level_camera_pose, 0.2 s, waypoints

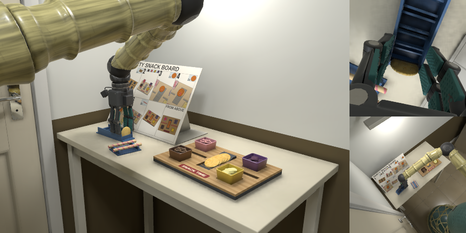R -199 371 1162, 0 100 0, 65 0 76, 51. Base. Camera 417, 0 27 96, 100 0 0
R450593540500600500565500576051 B500500500

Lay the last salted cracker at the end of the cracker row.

R450593540500600500565500576041
